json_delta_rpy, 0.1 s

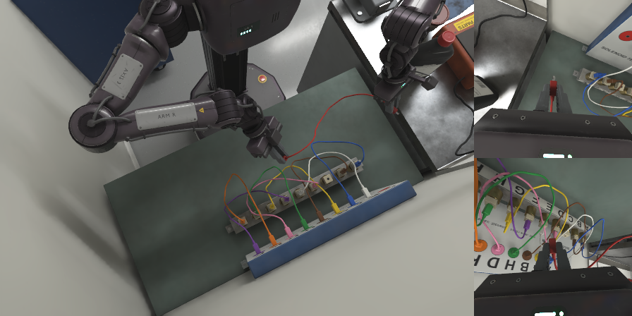R 452 -74 184, 65 33 -68, -60 78 -19, 12. L 463 269 223, 41 13 -91, 31 -95 0, 12. Base. Camera 587 -283 1143, -19 9 -98, 44 90 0

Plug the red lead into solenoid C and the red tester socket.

{"right": {"position": {"x": 4.9, "y": 14.9, "z": -1.6}, "rotation": {"roll": 3.0, "pitch": -1.8, "yaw": -2.1}, "grip": 0.00}, "left": {"position": {"x": 6.1, "y": 10.8, "z": 1.7}, "rotation": {"roll": 0.2, "pitch": -0.1, "yaw": -2.5}, "grip": 0.00}}
